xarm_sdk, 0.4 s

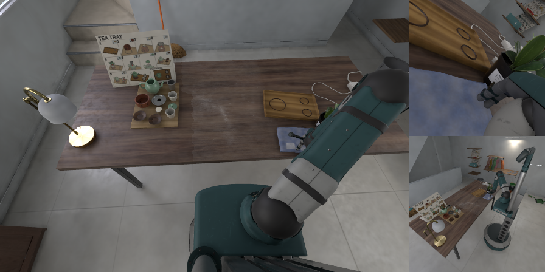R 445 -350 37, 7 -7 -100, 71 -69 10, 96, tips 14 -7 123, 21 106 124, 4 106 125. Base. Head 0 60. Camera 7 172 848, 50 0 -87, 0 -100 0
arm.set_servo_cartesian([445.0, -349.8, 36.6, 174.3, -0.1, 45.9])
arm.set_gripper_position(850)
arm.move_thumb(14.3, -7.2, 122.8)
arm.move_index(21.1, 105.8, 124.0)
arm.move_middle(4.0, 106.3, 125.0)
base.move(0.0, 0.0, 0.0)
head.move(0.1, 60.0)

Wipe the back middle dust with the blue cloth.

arm.set_servo_cartesian([465.8, -322.9, 42.8, 174.1, 0.0, 49.7])
arm.move_thumb(15.4, -11.9, 122.8)
arm.move_middle(3.8, 106.4, 125.4)
